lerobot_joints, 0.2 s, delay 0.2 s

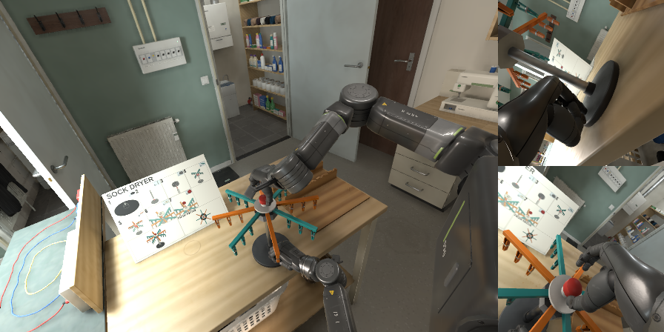R joints 104 20 -103 106 53 -98 112, 510 -78 275, 23 -12 -97, 86 -43 26, 55, tips 15 9 125, 24 79 125, 7 79 125, -10 40 66, -21 39 60. L joints 14 6 -58 94 -52 -58 46, 459 -30 20, 63 22 -74, -75 41 -52, 0, tips 21 -44 80, 17 -51 125, 6 -43 75, -10 -40 66, -22 -38 60. Torso joints 390. Base. Camera 168 351 758, 55 -62 -56, -81 -57 -15
{"right_j1.pos": 104.1, "right_j2.pos": 19.7, "right_j3.pos": -103.1, "right_j4.pos": 105.8, "right_j5.pos": 52.5, "right_j6.pos": -98.5, "right_j7.pos": 111.5, "right_grip.pos": 57, "right_thumb_x.pos": 14.6, "right_thumb_y.pos": 8.7, "right_thumb_z.pos": 124.5, "right_index_x.pos": 24.1, "right_index_y.pos": 78.7, "right_index_z.pos": 125.3, "right_middle_x.pos": 6.6, "right_middle_y.pos": 79.0, "right_middle_z.pos": 125.4, "right_ring_x.pos": -9.7, "right_ring_y.pos": 40.2, "right_ring_z.pos": 66.1, "right_little_x.pos": -20.9, "right_little_y.pos": 39.4, "right_little_z.pos": 59.7, "left_j1.pos": 14.0, "left_j2.pos": 5.9, "left_j3.pos": -58.3, "left_j4.pos": 93.6, "left_j5.pos": -51.7, "left_j6.pos": -58.3, "left_j7.pos": 45.6, "left_grip.pos": 0, "left_thumb_x.pos": 21.5, "left_thumb_y.pos": -44.4, "left_thumb_z.pos": 80.3, "left_index_x.pos": 16.8, "left_index_y.pos": -50.8, "left_index_z.pos": 125.3, "left_middle_x.pos": 5.8, "left_middle_y.pos": -43.3, "left_middle_z.pos": 74.8, "left_ring_x.pos": -9.9, "left_ring_y.pos": -40.0, "left_ring_z.pos": 66.2, "left_little_x.pos": -22.3, "left_little_y.pos": -38.4, "left_little_z.pos": 59.6, "t1.pos": 389.7, "forward.pos": 0.0, "left.pos": 0.0, "turn_left.pos": 0.0}

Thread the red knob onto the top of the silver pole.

{"right_j1.pos": 103.2, "right_j2.pos": 21.5, "right_j3.pos": -99.5, "right_j4.pos": 102.1, "right_j5.pos": 62.3, "right_j6.pos": -94.3, "right_j7.pos": 106.4, "right_grip.pos": 7, "right_thumb_x.pos": 17.8, "right_thumb_y.pos": 49.0, "right_thumb_z.pos": 115.0, "right_index_x.pos": 22.0, "right_index_y.pos": 58.5, "right_index_z.pos": 121.7, "right_middle_x.pos": 5.6, "right_middle_y.pos": 59.2, "right_middle_z.pos": 119.7, "right_ring_x.pos": -9.7, "right_ring_y.pos": 40.2, "right_ring_z.pos": 63.6, "right_little_x.pos": -20.9, "right_little_y.pos": 39.4, "right_little_z.pos": 56.7, "left_j1.pos": 13.9, "left_j2.pos": 6.0, "left_j3.pos": -58.2, "left_j4.pos": 92.9, "left_j5.pos": -51.1, "left_j6.pos": -58.3, "left_j7.pos": 45.5, "left_grip.pos": 0, "left_thumb_x.pos": 21.4, "left_thumb_y.pos": -44.5, "left_thumb_z.pos": 80.4, "left_index_x.pos": 16.8, "left_index_y.pos": -46.8, "left_index_z.pos": 123.3, "left_middle_x.pos": 5.7, "left_middle_y.pos": -43.3, "left_middle_z.pos": 75.6, "left_ring_x.pos": -10.1, "left_ring_y.pos": -40.2, "left_ring_z.pos": 65.9, "left_little_x.pos": -22.3, "left_little_y.pos": -38.4, "left_little_z.pos": 59.5, "t1.pos": 388.3, "forward.pos": -0.1, "left.pos": 0.0, "turn_left.pos": 0.0}
